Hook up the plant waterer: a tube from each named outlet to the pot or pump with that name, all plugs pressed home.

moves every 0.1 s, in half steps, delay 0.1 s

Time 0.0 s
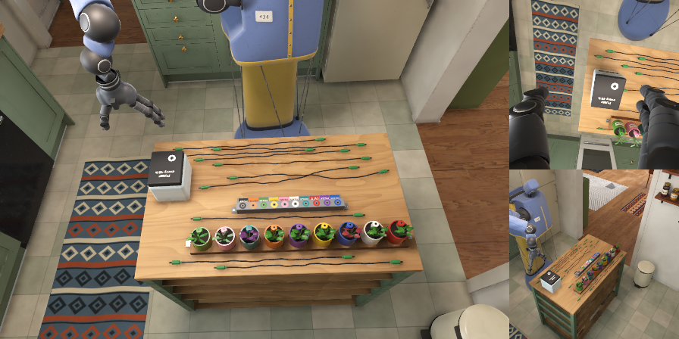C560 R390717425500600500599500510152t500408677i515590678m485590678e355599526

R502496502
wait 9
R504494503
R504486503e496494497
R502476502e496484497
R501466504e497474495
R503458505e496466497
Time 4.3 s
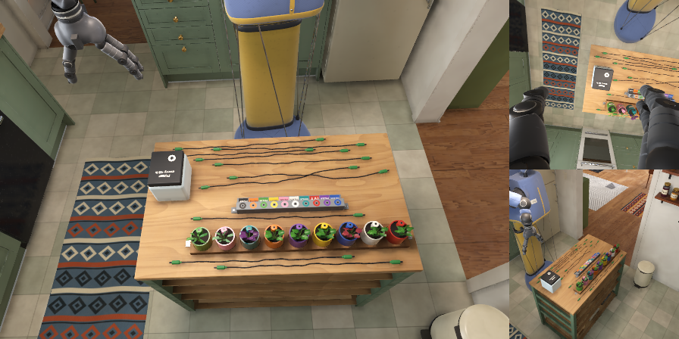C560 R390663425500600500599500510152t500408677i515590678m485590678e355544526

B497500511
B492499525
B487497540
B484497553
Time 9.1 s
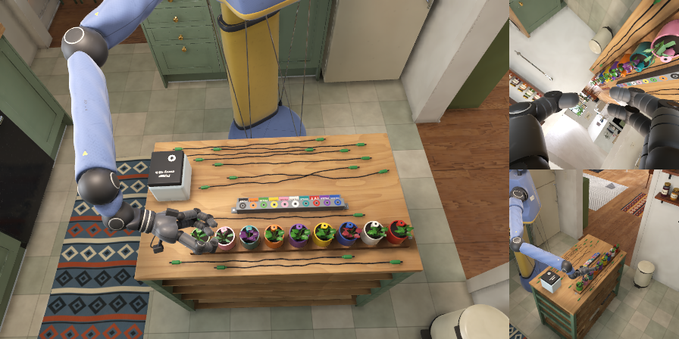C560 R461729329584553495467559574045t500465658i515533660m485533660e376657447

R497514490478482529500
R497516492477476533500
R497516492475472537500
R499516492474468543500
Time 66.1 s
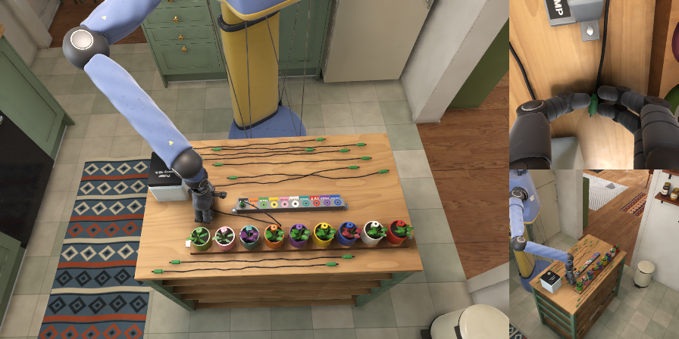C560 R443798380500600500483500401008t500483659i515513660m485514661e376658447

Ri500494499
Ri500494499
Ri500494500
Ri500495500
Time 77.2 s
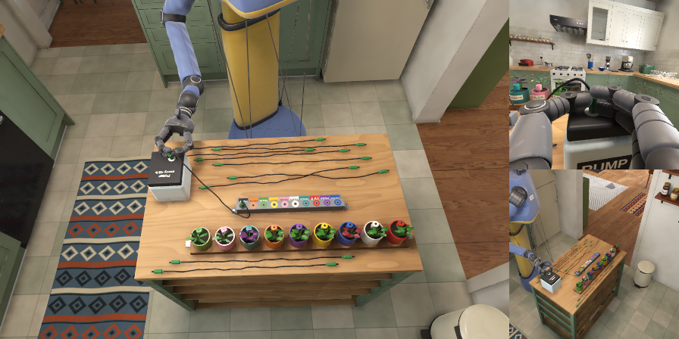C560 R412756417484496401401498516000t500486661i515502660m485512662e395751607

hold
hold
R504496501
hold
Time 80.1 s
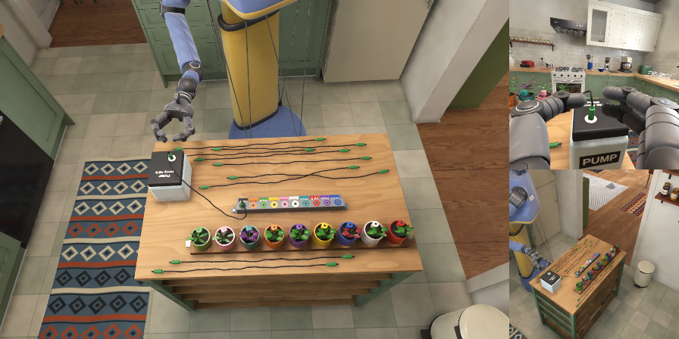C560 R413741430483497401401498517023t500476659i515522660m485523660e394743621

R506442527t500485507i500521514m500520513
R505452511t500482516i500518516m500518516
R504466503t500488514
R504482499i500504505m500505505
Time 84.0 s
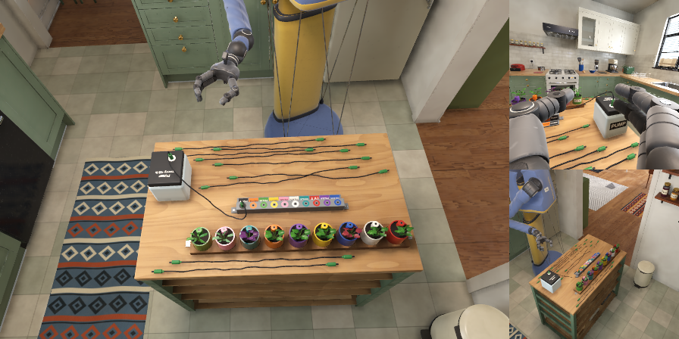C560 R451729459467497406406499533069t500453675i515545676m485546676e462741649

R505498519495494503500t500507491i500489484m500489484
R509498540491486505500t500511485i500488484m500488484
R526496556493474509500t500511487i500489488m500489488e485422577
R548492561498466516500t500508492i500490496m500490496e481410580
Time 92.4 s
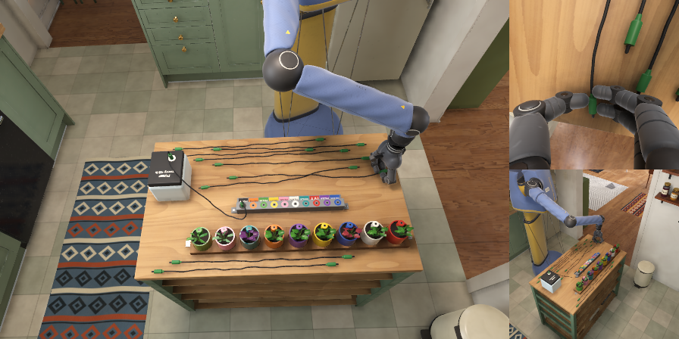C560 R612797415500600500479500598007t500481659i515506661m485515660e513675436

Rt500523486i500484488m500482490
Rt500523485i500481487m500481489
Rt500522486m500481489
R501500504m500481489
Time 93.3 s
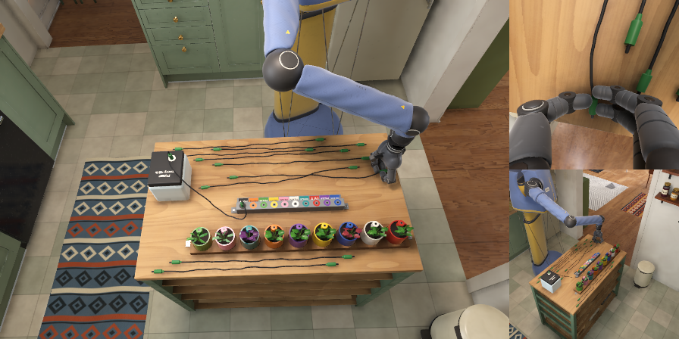C560 R612796415501600499480501598002t500485658i515506660m485513659e512674436

R482426495483488492500
R460416484473478494500
R433422470464472501500e415444500
R411438459461468507500e410444505
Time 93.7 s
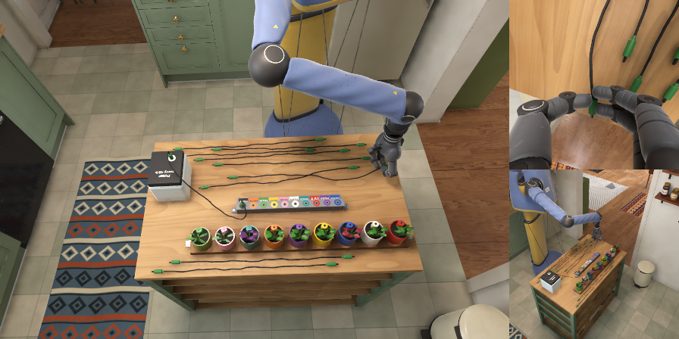C560 R606782412506598484469517593001t500485658i515506660m485513659e496664435

R400450453462470511500
R396456453464474513500t500523484i500480487m500480489
R395460457466478515500
R391464458465480519500e417476527
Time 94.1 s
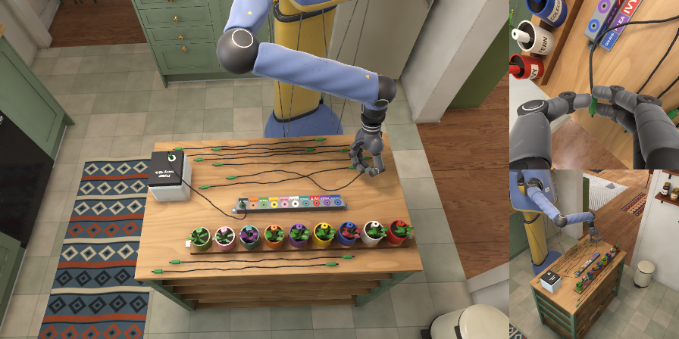C560 R584771401505591458448538576001t500485658i515506660m485512660e475655439

R390466460465484521500e425478528
R390470462466488524500e426482526
R390474466468490526500e433488529
R387476468468494528500e438492528
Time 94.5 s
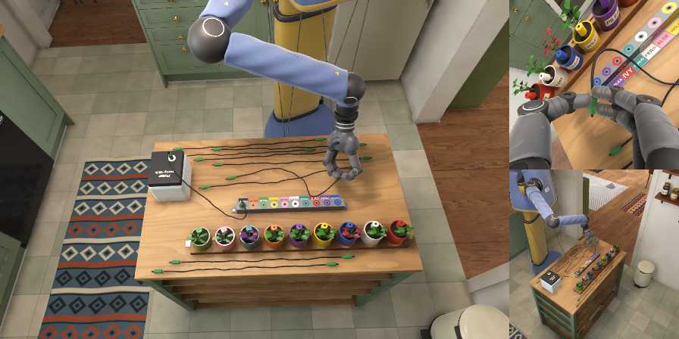C560 R559764391497577436433546558001t500485659i515505660m485512660e459650445

R383482473468496530500e445494529
R382486477467500532500e452500524
R383490481465502533500e466506524
R381494485463504535500e478502515
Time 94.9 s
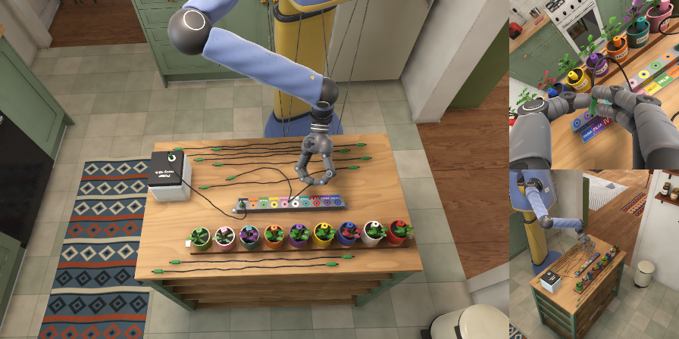C560 R532760384484557420421541546001t500485659i515505660m485512660e448649450

R382506493462504537500e497506504
R381514499464504541500t500524483i500480487m500479488e511516495
R385530502471502548500
R390546505479498552500
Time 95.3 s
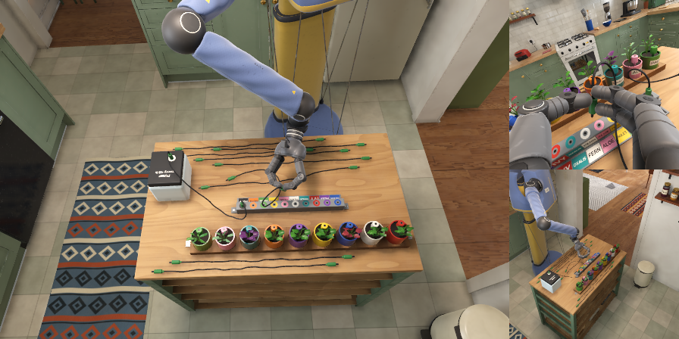C560 R505762382470528409412527538001t500485659i515505661m485512661e447653451

R411558502483496546500
R436556493487496537500e544566486
R463548489490498525500e542560490
R484536488492500513500
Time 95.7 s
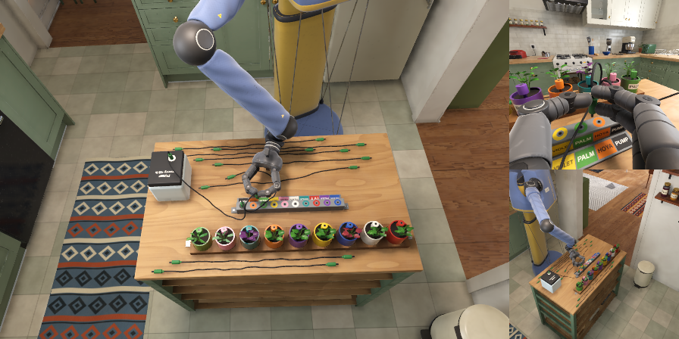C560 R486775380467506406405501533001t500485659i515505661m485512661e455664449

R499516492
R502504502
hold
hold
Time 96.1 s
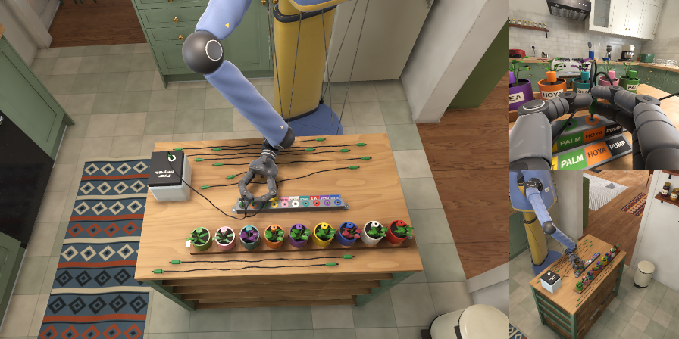C560 R485777379467503406406500533001t500485659i515505661m485512661e457667449

hold
hold
R502498500
R502496500
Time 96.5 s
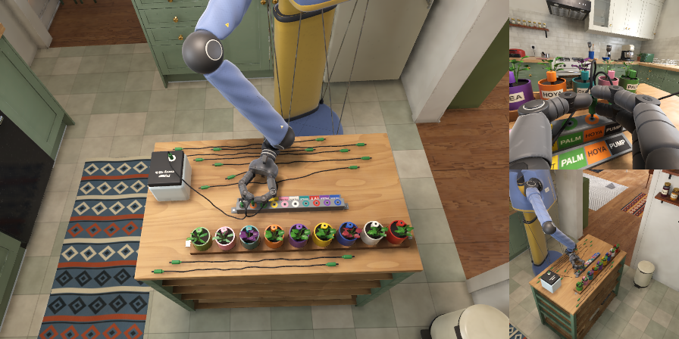C560 R485777378467504406406500533001t500485659i515504661m485512661e457667448

hold
hold
hold
R501498504500500502500
R501502504497500504500
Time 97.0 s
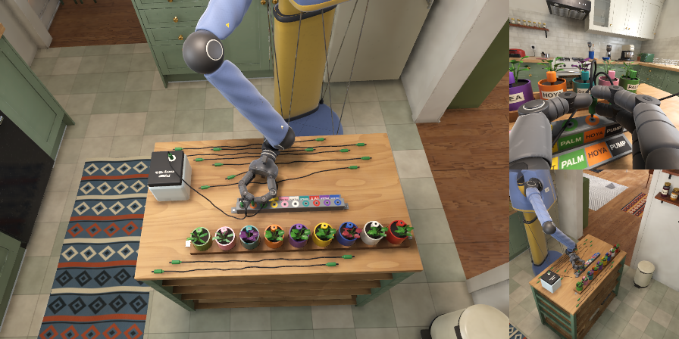C560 R485777378467504406406500533001t500485659i515504661m485512661e457667448

R501504504
R503506505
R503508505
R501508504
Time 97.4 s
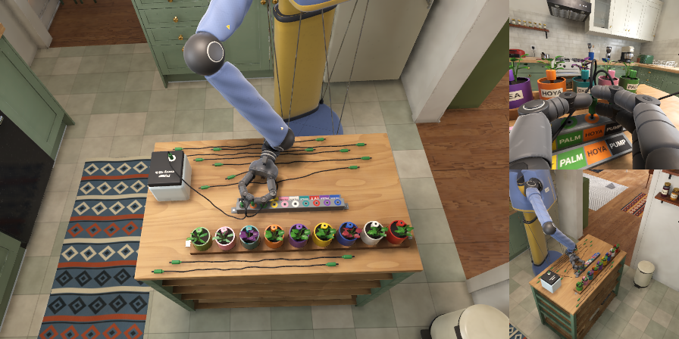C560 R485779378467502406406499533001t500485659i515505661m485512661e458669448

R501504504
R501504504
hold
hold
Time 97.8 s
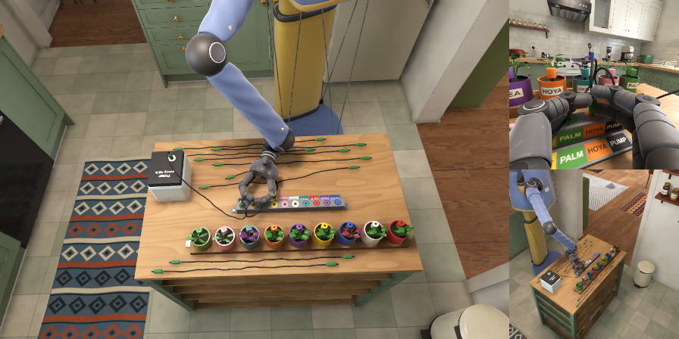C560 R485780378467502406406499533000t500485659i515504661m485512661e459669448

hold
R501512504
R501524504
R501526504
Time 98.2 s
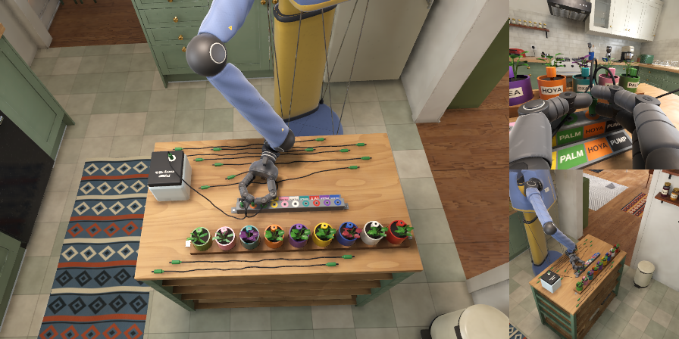C560 R485781378467502406406499533001t500485660i515504661m485512661e460671448

R500522502t500525482i500479486m500478486
R500522502
R500520502
R500512502
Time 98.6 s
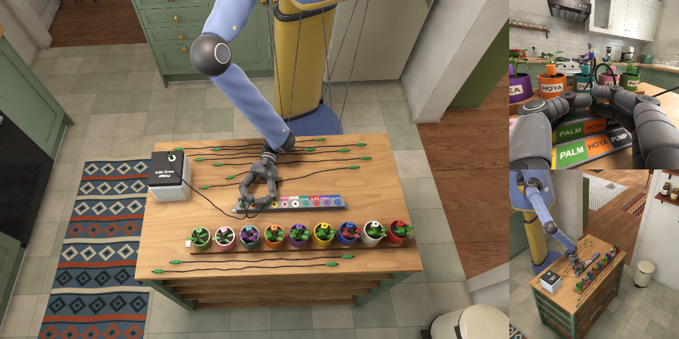C560 R485782379467501406406500533001t500485660i515505661m485512662e462671447

R500502502
R500500502
hold
hold
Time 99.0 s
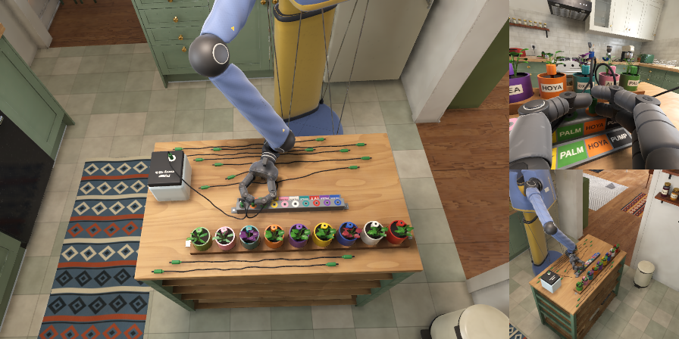C560 R485782379467502406406499533001t500485660i515505661m485512662e460670448

R501494504
hold
hold
hold
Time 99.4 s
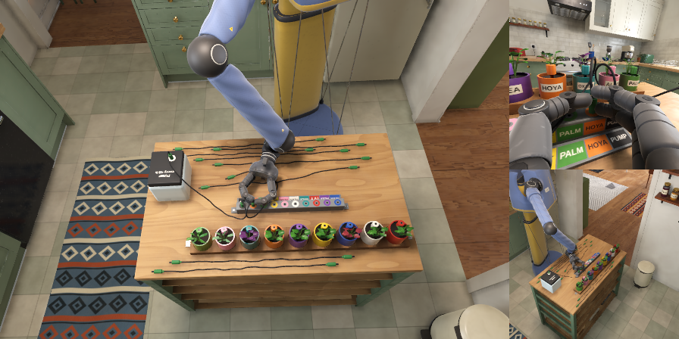C560 R485781379467502406406499533000t500485660i515504661m485512662e459670448

Rt500525481
R501498504t500521484i500485488m500482488
R502500502t500508492i500500495m500495494
R502502502t500495498i500514499m500507498
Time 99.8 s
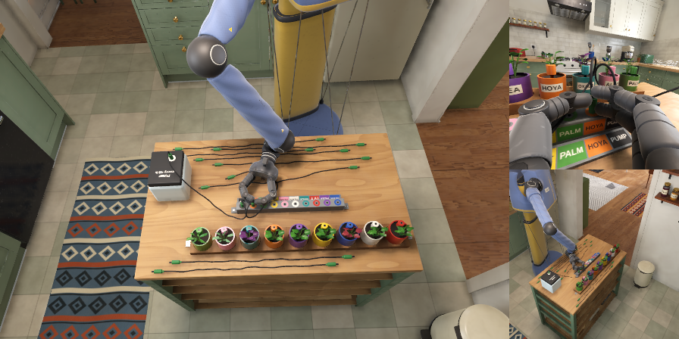C560 R485781378467502406406499533001t500485660i515506661m485512661e459670448

Rt500491500i500517499m500510499
Rt500489502i500516500m500511500
Rt500493501i500509501m500509501
Rt500498499i500503500m500507500
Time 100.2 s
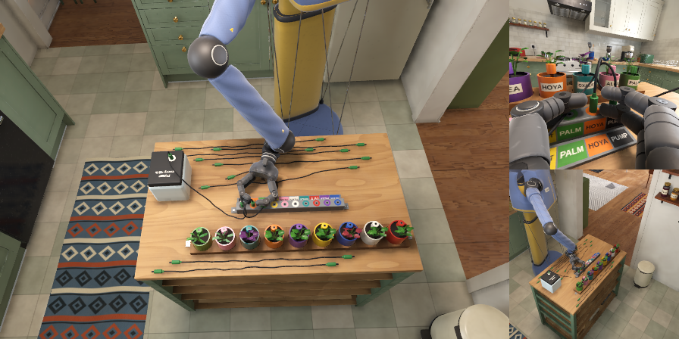C560 R485782378467502406406499533024t500476660i515523660m485522660e460671448

Rt500501499
Ri500499500m500503500
hold
Rm500500501
R501496504
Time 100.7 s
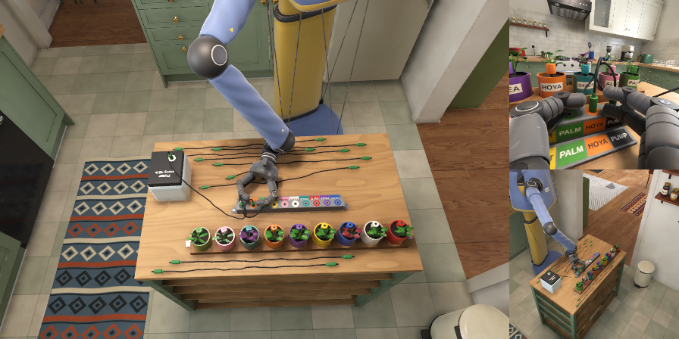C560 R485782378467502406406499533025t500476659i515522660m485525660e460671448

Rm500499501
Rm500499501
Rm500498500
Rm500498500
hold
Rm500498500
R505496511
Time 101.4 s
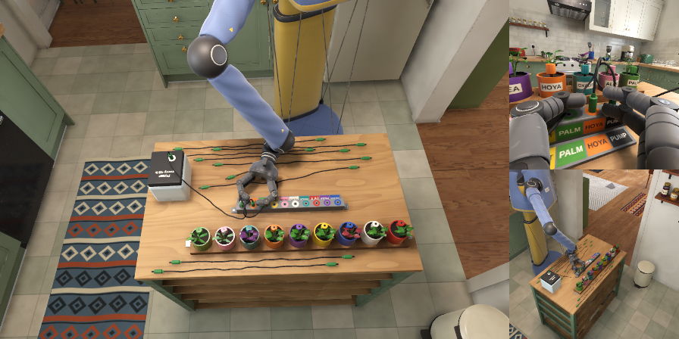C560 R485782379467502406406499533023t500476659i515522660m485523660e460671448

R510490530504498499500
R515482553511496493500
R524472576516496484500
R526466587520500473500e447462519
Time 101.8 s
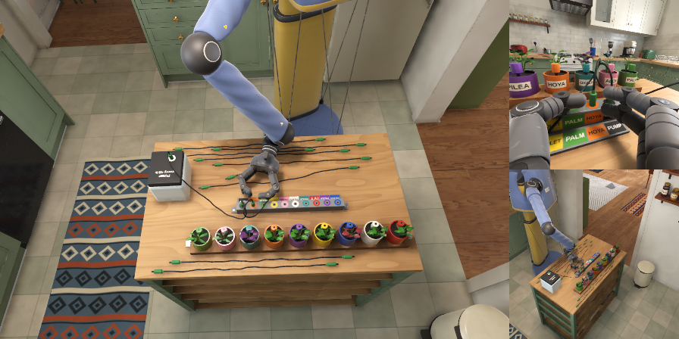C560 R489778391470514406405505531023t500476659i515522660m485522660e452667451

R519468579521510454500e440460526
R509476562519520440500e453452520
R504486543517526440500e471438506
R500492530516528444500e490424497
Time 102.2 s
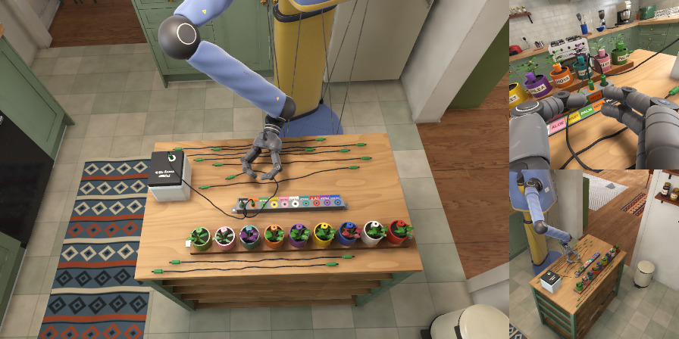C560 R490775402468537413417533544023t500476659i515522660m485522660e438657458

R497496524516534442500e484426502
R497494522517538440500e462438525
R497494522516542442500e444460537
R497492520514544443500e441478548
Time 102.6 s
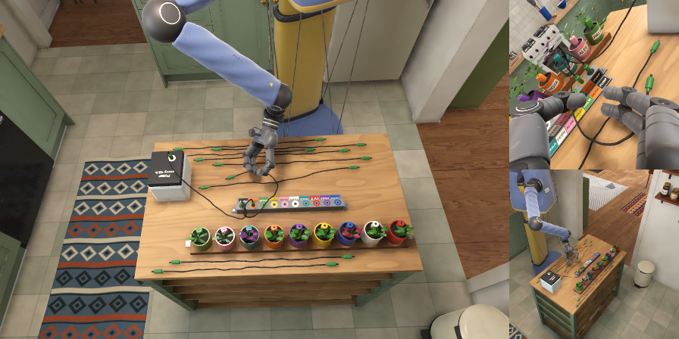C560 R488776407468561427454557568023t500476659i515522660m485522660e429647463

R492490515512548445500e442484550
R486490512508552447500e446490551
R484490510505554450500e451492546
R482492510503556452500e455494544
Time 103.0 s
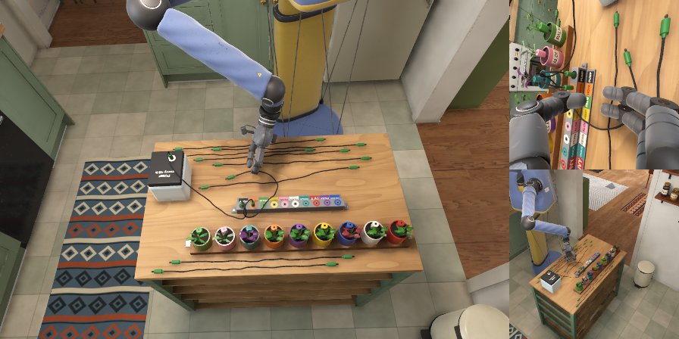C560 R486775410471577444508560579023t500477659i515522660m485522660e419644473

R482490510500558456500e462494537
R483490508500558458500
R483492506500560460500
R483494506499562464500
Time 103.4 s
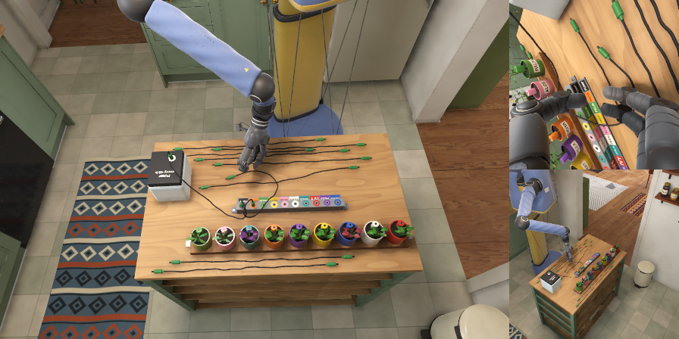C560 R481774411476586456560549564023t500476659i515522660m485522660e412643480

R481494505501564466500
R481494505501564466500
R481494505501566468500e483492520
R483494506500566472500
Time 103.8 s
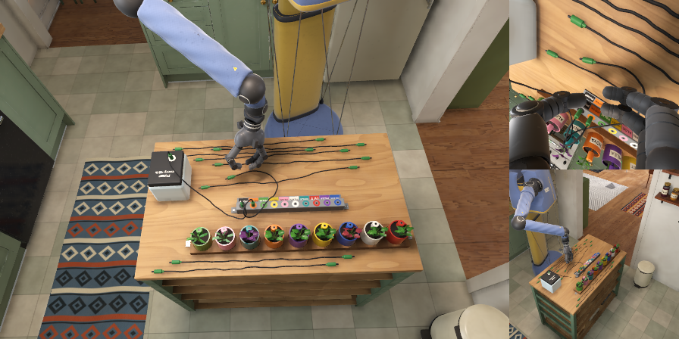C560 R477773412481593468595526518023t500476659i515522660m485522660e408643485

R484494502500568474500
R483496504502568474500
R485496504502568474500
R483498504501570476500
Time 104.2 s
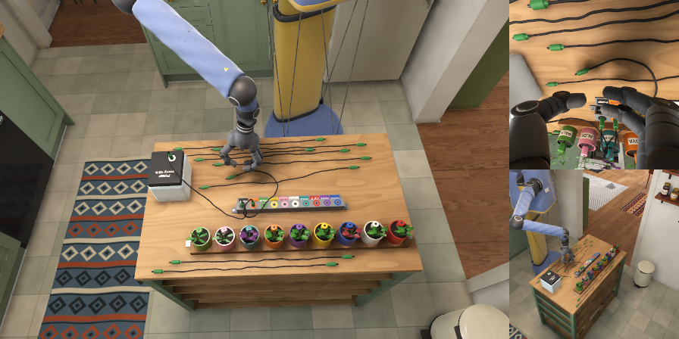C560 R473773413485596477596508473023t500476659i515522660m485522660e406643488

R484498502503570478500
R484500502505570480500e497500504
R488502502505570482500e498498502
R488504502505570482500e495500505
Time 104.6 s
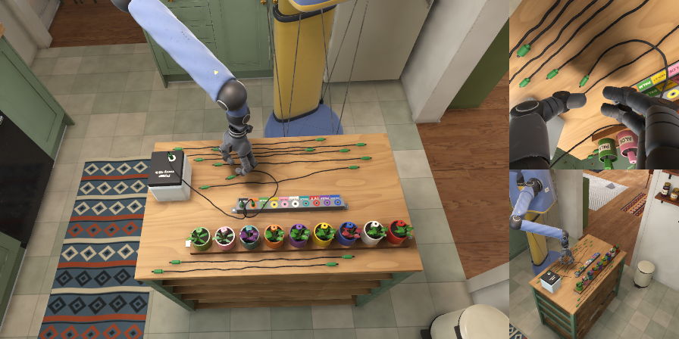C560 R470774413491599486569496428023t500476659i515522660m485522660e405643489

R487508504506570483500e497504504
R488510502508570485500e500506500
R490518501508562489500e505506493
R494524501507552491500
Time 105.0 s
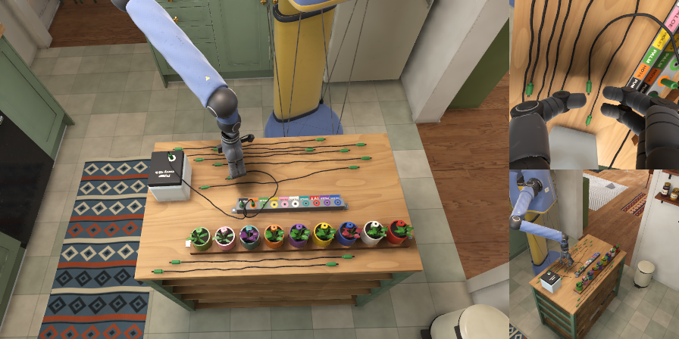C560 R467778413497600495523496403023t500476659i515522660m485522660e405643489

R498528502507538493500
R499530504507522497500
R501518504504510499500
hold
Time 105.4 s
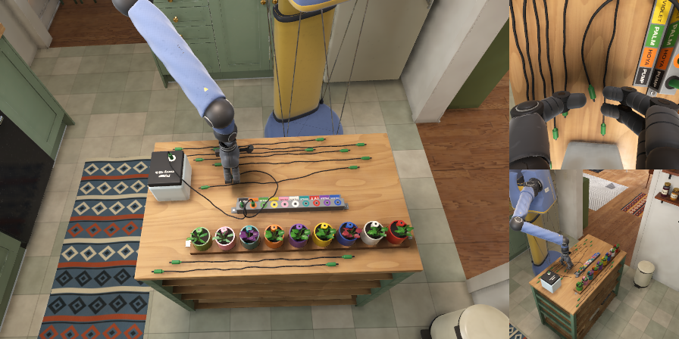C560 R467784413500600500503500400023t500476659i515522660m485522660e407645487

hold
hold
hold
hold
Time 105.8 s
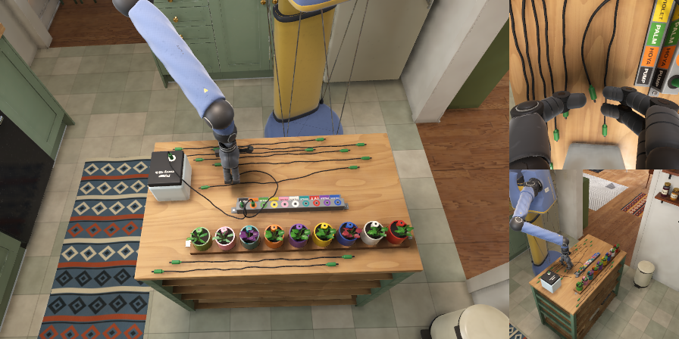C560 R467784413500600500503500400023t500476659i515522660m485522660e407645487

R500496502
R500496502
hold
hold
R499510504500488500500
